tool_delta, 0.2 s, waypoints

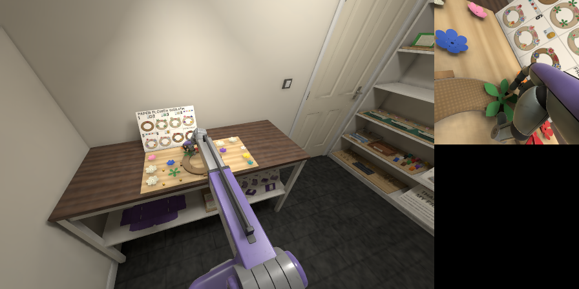R -198 698 777, 2 100 0, -82 2 57, 23, tips 16 18 107, 16 79 105, 7 35 83, -8 31 77, -18 32 68. Base. Camera 735, 0 62 78, 100 0 0

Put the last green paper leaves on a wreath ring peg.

R498500500500500500502t500499499i500500500m499502504r500500500l500500501 B500500500
